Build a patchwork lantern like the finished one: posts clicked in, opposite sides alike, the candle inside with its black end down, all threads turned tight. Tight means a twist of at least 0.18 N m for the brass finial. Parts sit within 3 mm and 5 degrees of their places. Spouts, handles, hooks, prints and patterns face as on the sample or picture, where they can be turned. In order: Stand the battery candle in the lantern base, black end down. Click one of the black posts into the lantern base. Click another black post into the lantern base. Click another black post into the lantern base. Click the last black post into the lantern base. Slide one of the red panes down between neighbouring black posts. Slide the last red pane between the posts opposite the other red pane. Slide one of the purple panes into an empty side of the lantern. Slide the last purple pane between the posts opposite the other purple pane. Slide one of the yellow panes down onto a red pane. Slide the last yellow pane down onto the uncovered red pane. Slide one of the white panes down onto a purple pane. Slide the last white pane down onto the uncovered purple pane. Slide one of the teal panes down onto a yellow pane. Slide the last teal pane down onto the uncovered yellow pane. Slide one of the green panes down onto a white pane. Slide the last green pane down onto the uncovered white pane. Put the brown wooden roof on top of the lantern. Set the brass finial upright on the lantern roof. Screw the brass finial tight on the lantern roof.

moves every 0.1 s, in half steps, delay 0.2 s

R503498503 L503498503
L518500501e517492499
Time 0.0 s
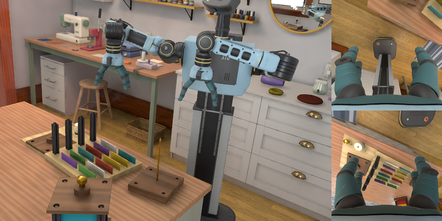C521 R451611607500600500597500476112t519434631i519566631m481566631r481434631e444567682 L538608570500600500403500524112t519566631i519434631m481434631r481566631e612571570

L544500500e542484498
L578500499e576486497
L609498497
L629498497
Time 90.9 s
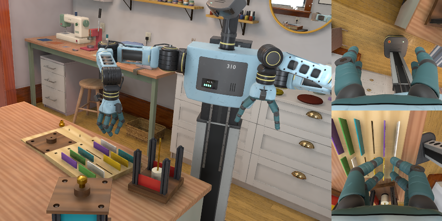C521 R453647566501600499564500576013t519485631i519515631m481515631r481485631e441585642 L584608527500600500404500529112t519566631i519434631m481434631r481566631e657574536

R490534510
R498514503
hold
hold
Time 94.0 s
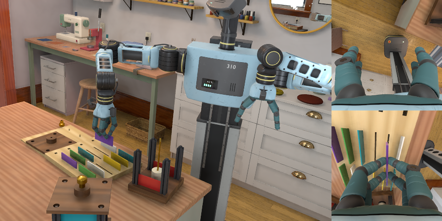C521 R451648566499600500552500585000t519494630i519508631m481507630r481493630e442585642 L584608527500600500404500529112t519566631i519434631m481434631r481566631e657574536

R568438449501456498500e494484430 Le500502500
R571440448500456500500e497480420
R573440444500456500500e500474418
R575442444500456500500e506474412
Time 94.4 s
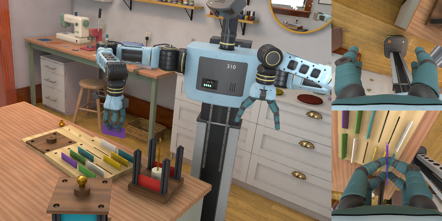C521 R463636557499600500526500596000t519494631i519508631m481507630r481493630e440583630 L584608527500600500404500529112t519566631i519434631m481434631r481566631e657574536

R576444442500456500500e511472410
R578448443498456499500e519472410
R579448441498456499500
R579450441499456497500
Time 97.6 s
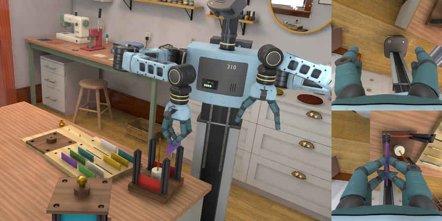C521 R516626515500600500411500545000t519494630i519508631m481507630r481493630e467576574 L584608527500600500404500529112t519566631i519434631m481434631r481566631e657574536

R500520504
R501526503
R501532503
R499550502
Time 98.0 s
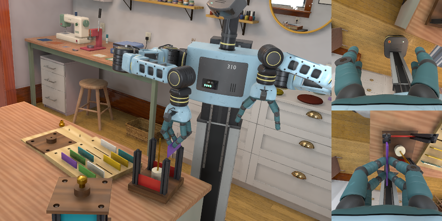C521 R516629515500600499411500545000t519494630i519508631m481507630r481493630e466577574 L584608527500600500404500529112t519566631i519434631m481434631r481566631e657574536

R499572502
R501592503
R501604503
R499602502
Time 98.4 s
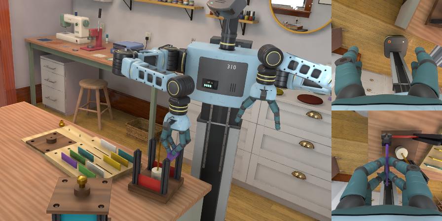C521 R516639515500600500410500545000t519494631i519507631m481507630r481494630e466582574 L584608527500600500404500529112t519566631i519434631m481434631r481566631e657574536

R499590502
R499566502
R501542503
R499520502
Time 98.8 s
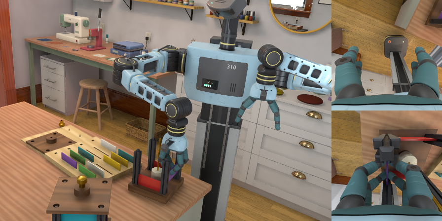C521 R516657515500600500410500544000t518494631i519507631m481507630r481494630e467590573 L584608527500600500404500529112t519566631i519434631m481434631r481566631e657574536

Rt500515493i500475486m500478487r500521488
R499500502t500505498i500491496m500492496r500507497
R499502502t500499500i500501500m500501500r500499500
Rt500497500i500503500m500503500r500497500
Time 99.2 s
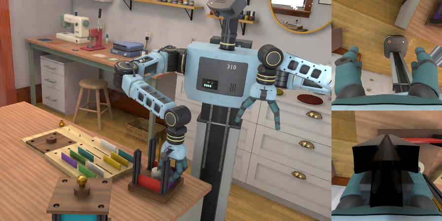C521 R516661515500600499410500545000t518493631i519508631m481508631r481493630e468591573 L585608527500600500404500529112t519566631i519434631m481434631r481566631e657574536

Rt500495500i500505500m500505500r500495500
Rt500493500i500506500m500506500r500493500
Rt500494500
R501498503t500497500m500503500r500497500
Ri500501499m500501500
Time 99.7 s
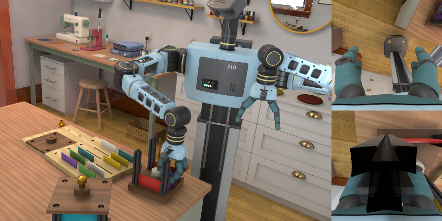C521 R516661515500600499410500545010t519487631i519513631m481513631r481487631e468591573 L584608527500600500404500529112t519566631i519434631m481434631r481566631e657574536

hold
R501484503
R499460502
R499428502
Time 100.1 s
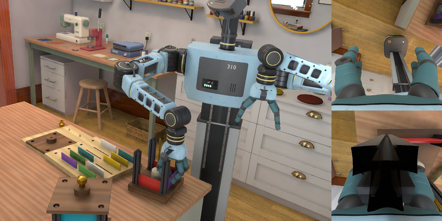C521 R516661515500600499411500545013t519485631i519515631m481515631r481485631e468591573 L584608527500600500404500529112t519566631i519434631m481434631r481566631e657574536

R501398503
R501378503500502500500
R500372504502506501500e502442501
R493380505502516501500e500446504
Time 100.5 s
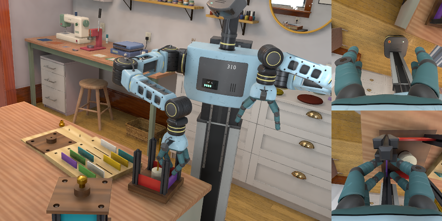C521 R516647515500600499411501545013t519485631i519515631m481515631r481485631e466584574 L584608527500600500404500529112t519566631i519434631m481434631r481566631e657574536

R484396507502530501500e498452508
R472420509500540500500e489464515
R461440512500546500500
R450458515501546498500
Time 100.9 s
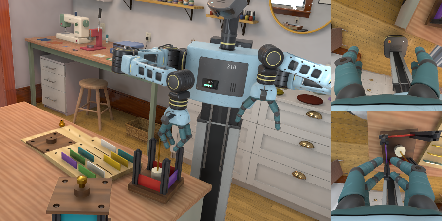C521 R514627516500600499417500555013t519485631i519515631m481515631r481485631e465575576 L585608527500600500404500529112t519566631i519434631m481434631r481566631e657575536

R441472520500546500500
R433486522500546500500
R426496525502546501500
R419506526502546501500
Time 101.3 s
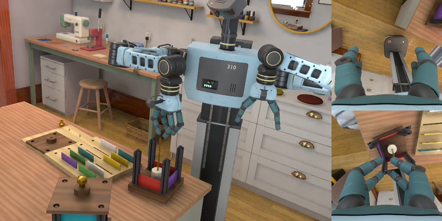C521 R505619518500600499436501577013t519485631i519515631m481515631r481485631e459573582 L584608527500600500404500529112t519566631i519434631m481434631r481566631e657575536

R415514528502546501500
R411522528500546500500
R408530529500546500500
R403536530500546500500
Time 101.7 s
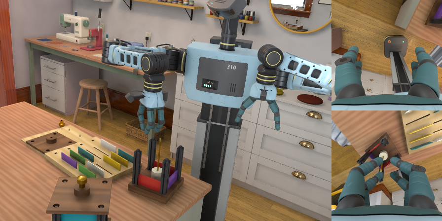C521 R490621523500600499461500592013t519485631i519515631m481515631r481485631e452575591 L584608527500600500404500529112t519566631i519434631m481434631r481566631e657575536

R400540531502546501500
R397544532502546501500
R396548534499544502500
R396550534499544502500e480516553
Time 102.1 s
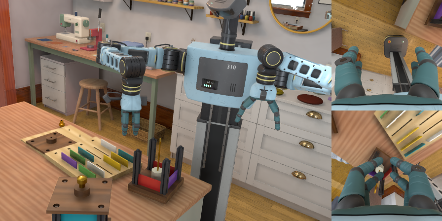C521 R472627528500600500490500599013t519485631i519515631m481515631r481485631e446579601 L584608527500600500404500529112t519566631i519434631m481434631r481566631e657575536

R396550534499546502500e484512544
R396552534502546501500
R397552532500546500500
R400554531499546502500
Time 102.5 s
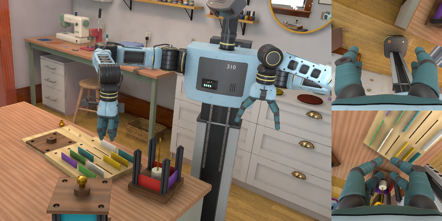C521 R453637533500600499518501598013t519485631i519515631m481515631r481485631e442582611 L584608527500600500404500529112t519566631i519434631m481434631r481566631e657574536

R402554532499546502500
R405556529501546503500
R411558528500546500500
R425556524499540502500
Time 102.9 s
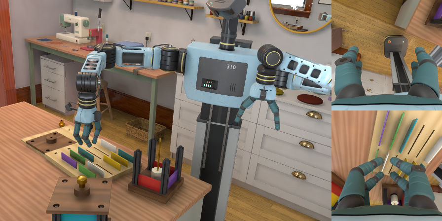C521 R434647539500600500546500589013t519485631i519515631m481515631r481485631e441585616 L584608527500600500404500529112t519566631i519434631m481434631r481566631e657574536

R446550518499532502500
R469534510499522502500
R488518505
hold
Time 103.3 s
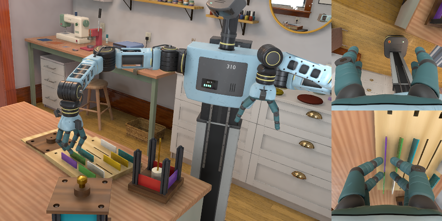C521 R421657543500600500566500575013t519485631i519515631m481515631r481485631e441588616 L584608527500600500404500529112t519566631i519434631m481434631r481566631e657574536

hold
hold
hold
hold
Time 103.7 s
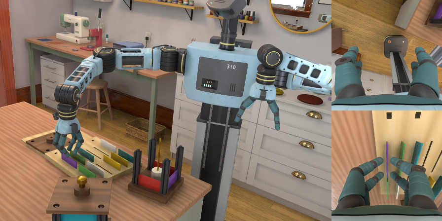C521 R420659543500600499568500573013t519485631i519515631m481515631r481485631e441588616 L584608527500600500404500529112t519566631i519434631m481434631r481566631e657574536

R504498500
hold
R504496500
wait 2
R503498502
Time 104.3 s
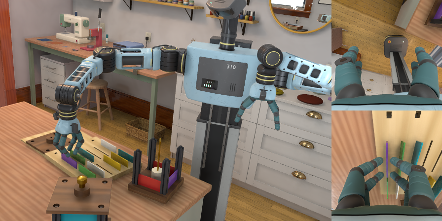C521 R420659543500600499568500573013t519485631i519515631m481515631r481485631e441588616 L584608527500600500404500529112t519566631i519434631m481434631r481566631e657574536

hold
R502508501
R501526503502500501500
R501536503
R501534503
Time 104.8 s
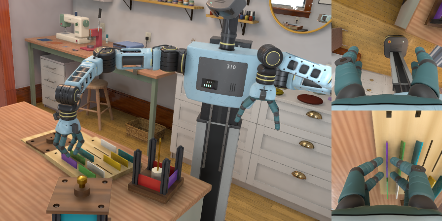C521 R421660543500600500568500573013t519485631i519515631m481515631r481485631e441588615 L584608527500600500404500529112t519566631i519434631m481434631r481566631e657574536

R501524503t500505500i500496500m500496500r500504500
R503514504
Rt500505500m500496500
Rt500505500i500496500m500495500r500504500
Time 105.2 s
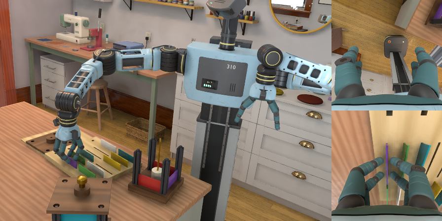C521 R420666543500600500568500573008t519489631i519513631m481513631r481488631e442590614 L584608527500600500404500529112t519566631i519434631m481434631r481566631e657574536

Rt500505500i500496500r500504500
Rt500505500m500495500
Rt500500499i500501501m500501500r500504501
Rt500499499i500501500r500504500
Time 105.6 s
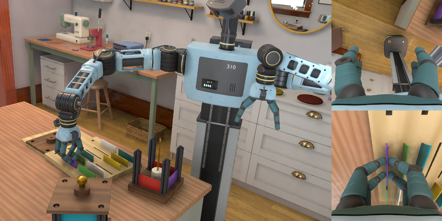C521 R421666543500600500568500573001t518492632i519510631m481510631r481491631e442590614 L584608527500600500404500529112t519566631i519434631m481434631r481566631e657574536

R502488501t500506498i500494498m500493497r500505498
R502466501t500514494i500481491m500480491r500516491
R506440501500508500500t500521489i500471483m500470482r500526483
R516420500500520500500t500521488i500470481m500469480r500528481
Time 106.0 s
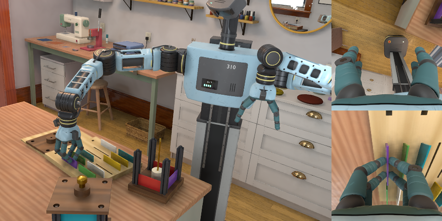C521 R420665543500600500568500573000t518493631i519510631m481510631r481493631e442590614 L584608527500600500404500529112t519566631i519434631m481434631r481566631e657574536

R531416494500532500500m500470481e497474505
R549422491500538500500e497476501
R564430488500542500500e501480494
R575438485501542498500i500470481e502482492
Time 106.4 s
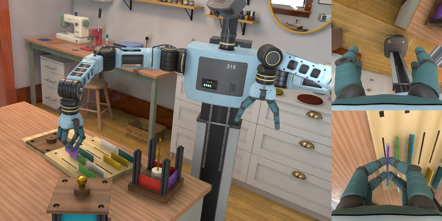C521 R425650542500600500579501561000t519495630i519509631m481508631r481494630e441585617 L584608527500600500404500529112t519566631i519434631m481434631r481566631e657574536

R583444483501542498500
R591448480501542498500
R596452480500544500500
R599456480500544500500
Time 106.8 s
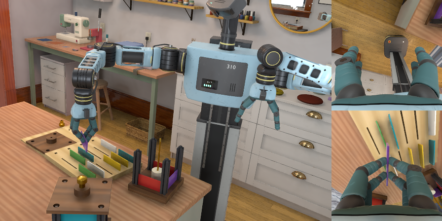C521 R439640539500600500593500538000t519495630i519509631m481508631r481494630e441582616 L584608527500600500404500529112t519566631i519434631m481434631r481566631e657574536

R601460479501542498500
R604460478499542497500
R606462479499542497500
R604464478498544499500
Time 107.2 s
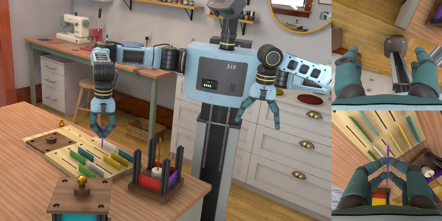C521 R457632535499600500599501512000t519495630i519509631m481508631r481494630e443580610 L584608527500600500404500529112t519566631i519434631m481434631r481566631e657574536

R601468479500544500500e521480446
R599472480501544498500e525478443
R596476480501542498500e527476448
R592482483499542497500e528482449
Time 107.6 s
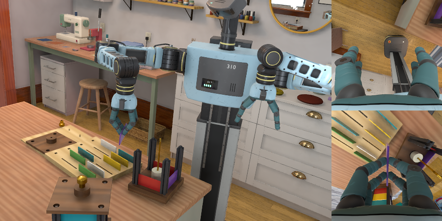C521 R475626530499600500599501484000t519495630i519509631m481508631r481494630e446577601 L584608527500600500404500529112t519566631i519434631m481434631r481566631e657574536

R579492487498540499500e524492456
R558504491498534499500e519500467
R535512495500524500500
hold
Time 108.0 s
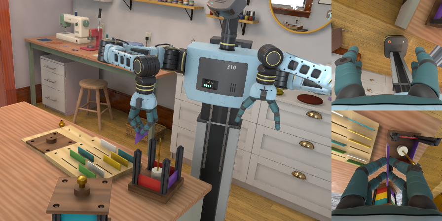C521 R490624527499600500592501460000t519495630i519509631m481508631r481494630e450574593 L584608527500600500404500529112t519566631i519434631m481434631r481566631e657574536

hold
R501500503499502497500r500526482
R501498503
hold
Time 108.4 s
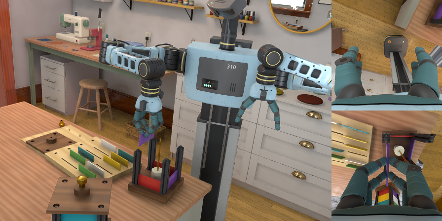C521 R492626527500600500589500455000t519495630i519509631m481508631r481494630e451575592 L584608527500600500404500529112t519566631i519434631m481434631r481566631e657574536

R501500503500498500500
R498504503500496500500
R497510505
R498516503
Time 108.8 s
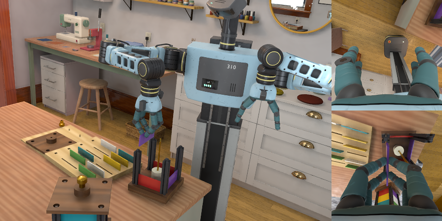C521 R492626527500600500590500455000t519495630i519509631m481508631r481494630e451575592 L584608527500600500404500529112t519566631i519434631m481434631r481566631e657574536

R500522504
R501528503
R499540502
R499560502
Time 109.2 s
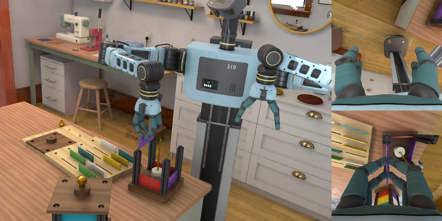C521 R491629527500600500590500456000t519495630i519509631m481508631r481494630e451576592 L584608527500600500404500529112t519566631i519434631m481434631r481566631e657574536

R498584503
R501600503
R501604503
R501598503t500520488i500470480r500526483
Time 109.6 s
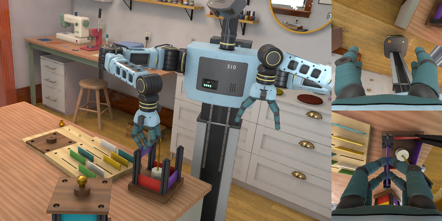C521 R491644527500600500590500456000t519495630i519509631m481508631r481494630e450582592 L584608527500600500404500529112t519566631i519434631m481434631r481566631e657574536

R501578503
R501552503e504512493
R501528503e506504494
hold
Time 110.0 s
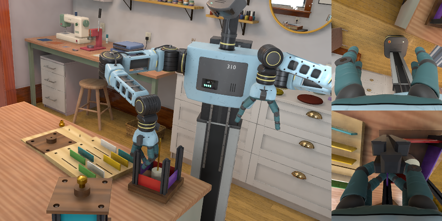C521 R491659527500600500590500457000t519495630i519509631m481508631r481494630e451587591 L584608527500600500404500529112t519566631i519434631m481434631r481566631e657575536

R502504501t500511495i500484492m500484492r500514493
Rt500499500i500500501m500501500r500501500
Rt500498500i500502500m500502500r500498500
Rt500496500i500504500m500504500r500496500
